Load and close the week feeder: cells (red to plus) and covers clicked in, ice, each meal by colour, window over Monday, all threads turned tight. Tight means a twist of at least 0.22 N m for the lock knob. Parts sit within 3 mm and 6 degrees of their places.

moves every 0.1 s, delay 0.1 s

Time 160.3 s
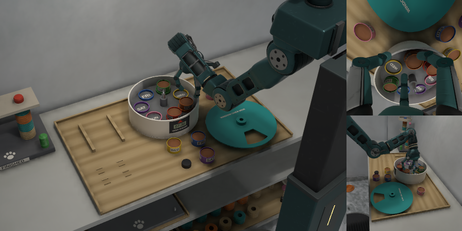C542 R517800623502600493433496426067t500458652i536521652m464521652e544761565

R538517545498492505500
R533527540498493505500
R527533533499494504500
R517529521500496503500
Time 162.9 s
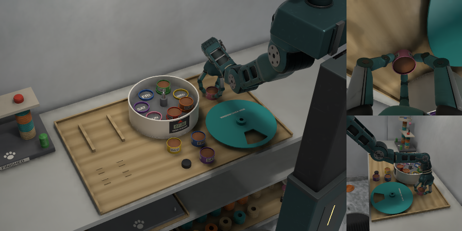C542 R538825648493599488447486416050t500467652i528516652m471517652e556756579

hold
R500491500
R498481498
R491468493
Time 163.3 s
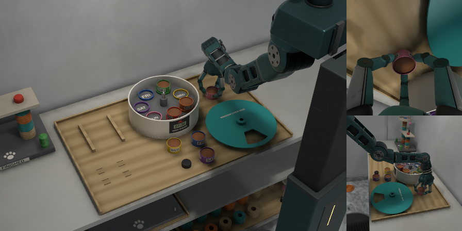C542 R538822648493599488447486416050t500467652i528516652m471517652e556757578

R484458486500499500500
R476451480
R471451475499498500500
R465456471499497500500
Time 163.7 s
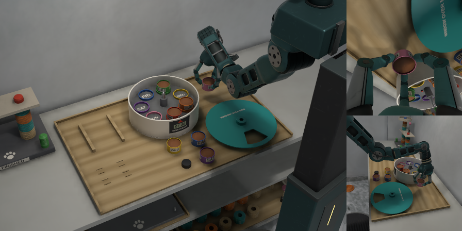C542 R530804641493599489448487415050t500467652i528516652m471517652e552758574

R461463467500496500500
R456471463500495500500
R454479461499494500500
R452488459499494501500
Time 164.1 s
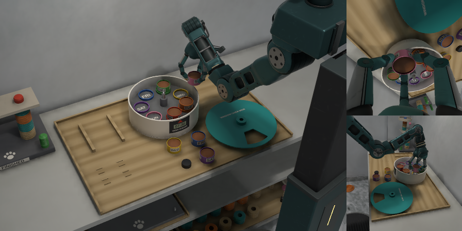C542 R513790627493599489454487412050t500467652i528516652m471517652e543758569

R452498459500495501500
R453510460500497500500
R455519462
R460528466499501500500
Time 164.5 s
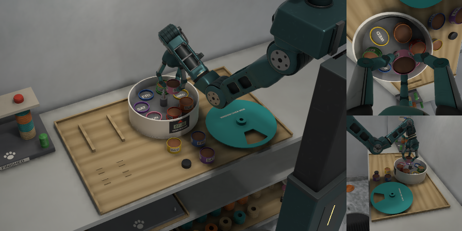C542 R494790611494599489459487410050t500467652i528516652m471517652e536758562

R466532471499503500500
R476527480499503500500
R486517488
R494509495500501501500
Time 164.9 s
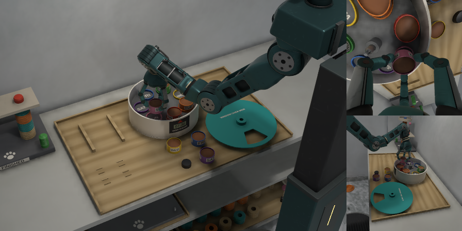C542 R479802599494599488457487411050t500467652i528516652m471517652e529757556

R498504499
R500502500
hold
hold
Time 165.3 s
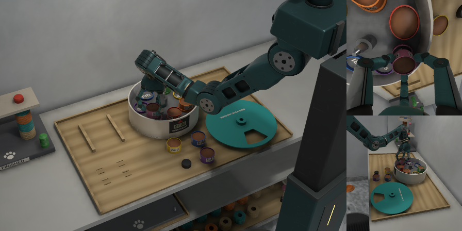C542 R478805597493599488456486411050t500467652i528516652m471517652e529757555

hold
R502505500501500499500
R502509499502500498500
R501510499501500498500
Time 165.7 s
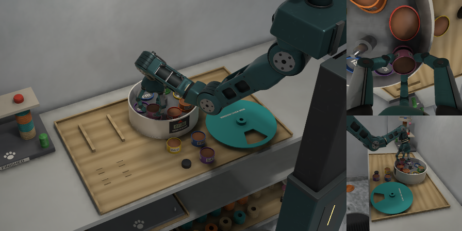C542 R478806597495599489456487411050t500467652i528516652m471517652e529757555

R500509500
R500507500
R501506500
hold
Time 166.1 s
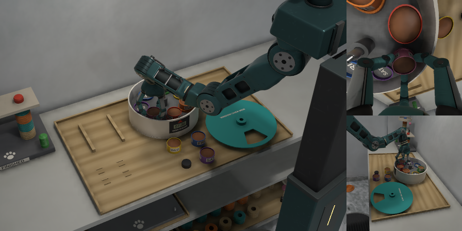C542 R478810597496599489456488411050t500467652i528516652m471517652e529757554

R500501500
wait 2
Rt500508498i491495497m510493497
Rt500503499i497498499m503498499
R500499500t500499500i501500500m499500500
R500498500t500499500m499501500
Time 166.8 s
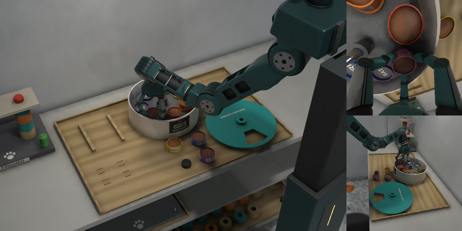C542 R478810597496599489456488411052t500466652i529517652m470517652e529757554

R500492499t500498500i501501500m499501500
R501485498501500500500t500498500i502501500m498501500
R507480490503500499500t500494500i505503500m495503500
R514479479505499498500i506503500
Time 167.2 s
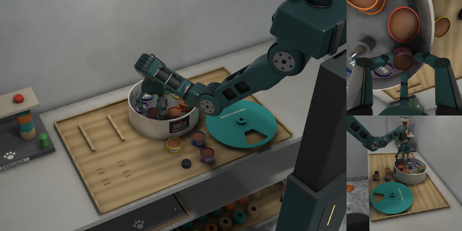C542 R479805596496600491456491411058t500462652i532518652m467519652e530759552

R522484467507494496500t500496500
R528491459509489495500t500498500
R530498457510487495500
R528503461509487495500
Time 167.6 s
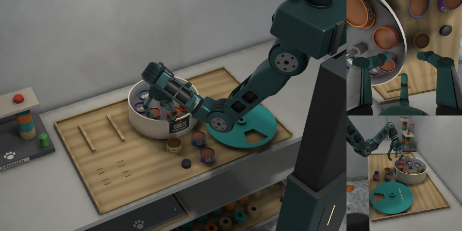C542 R490800580502600504468505405067t500458652i536521652m464521652e541768539

R522509471507492496500
R514516481504499497500
R507527490502508499500i501500500
R503534495502514501500
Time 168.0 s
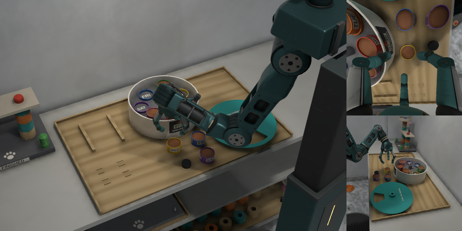C542 R497807571506599512470514406067t500458652i536521652m464521652e549773532

R501528498501514501500
R500519498500510501500
R500510499
R500505500
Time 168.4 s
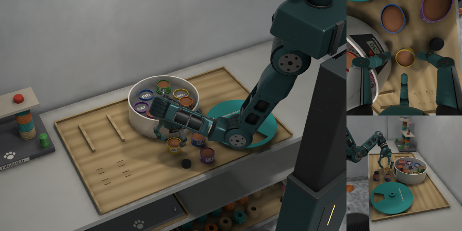C542 R497816570506599513456514411067t500458652i536521652m464521652e549773532

hold
R500501500
R500501500
hold
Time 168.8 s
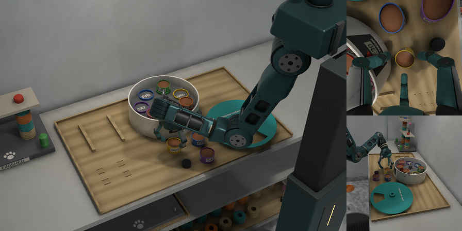C542 R497817570506599512456514411067t500458652i536521652m464521652e550773532

hold
hold
R499507500t500504500i496498500m504498500
R499515501
R499517501t500504500
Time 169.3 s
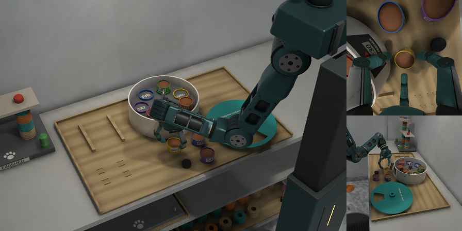C542 R497819570506599512456514411064t500460652i535520652m466520652e550773532

R500514500t500504500i496498500m504498500
R500509500t500504500i496498500m504498500
R500505500t500504500m504498500
R500502500t500504500i497498500m504498500
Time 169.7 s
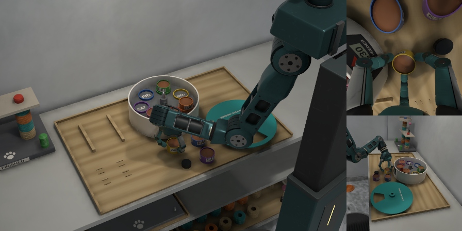C542 R497825570506599512456514411054t500465652i530518652m470517652e550773532

R500501500t500501500i499500500m501500500
Rt500504499i494497499m506497499
Rt500509497i489494496m511494496
Rt500511496i486492495m514492495
hold
Rt500510497
hold
R500499499i488493496
R501494494501499500500
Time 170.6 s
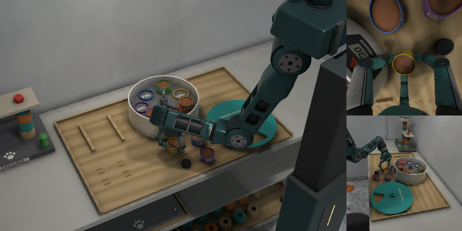C542 R497825570506599512456514411050t500467652i529517652m471516652e550773532

R502487488502496501500
R504473481502492501500
R504462479502489501500
R502461492501489500500
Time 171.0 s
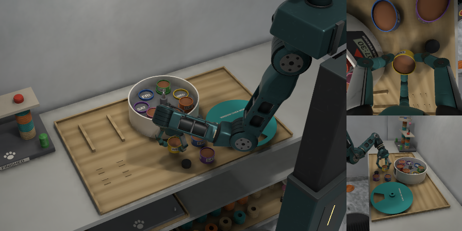C542 R498814563503599516466516407050t500467652i529517652m472516652e554774529

R499464511500490499500
R498466533499492498500
R499468548498493498500
R502474557498494498500
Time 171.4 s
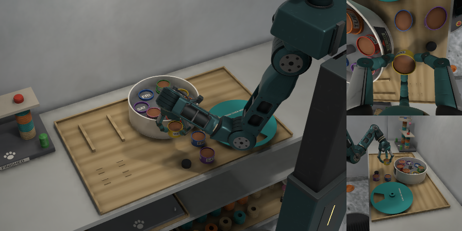C542 R498799574503599515479515403050t500467652i529517652m472516652e550773533

R504482561499495499500
R506490562500496500500
R506495563500496500500
R506501563500496500500
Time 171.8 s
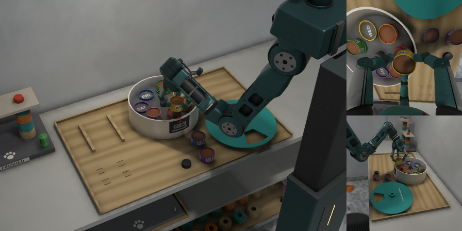C542 R500794598503599513485514402050t500467652i529517652m472516652e546770542

R506507563500495500500
R506515558501495501500
R507522550501495501500
R506521535501496501500
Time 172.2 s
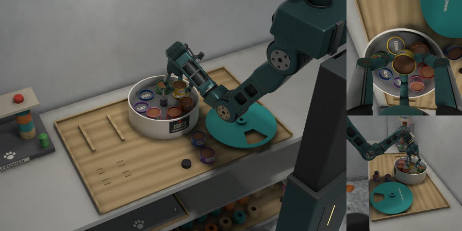C542 R504799627502599513493513401050t500467652i529517652m472516652e545765557

R503516519501497501500
R501511507
R500506501
R500503500
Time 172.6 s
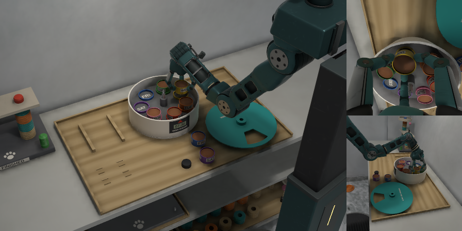C542 R505804632501599513495513401050t500467652i529517652m472516652e546765559

R499502500
hold
hold
hold
R500504500
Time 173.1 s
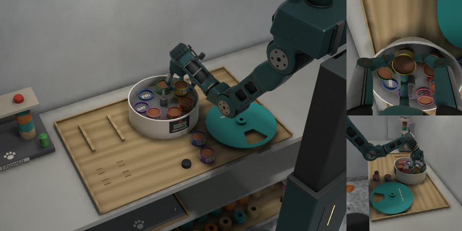C542 R504805632501599514495514401050t500467652i529517652m472516652e546765559

R500508500
R500509500
R499509500
R500508500
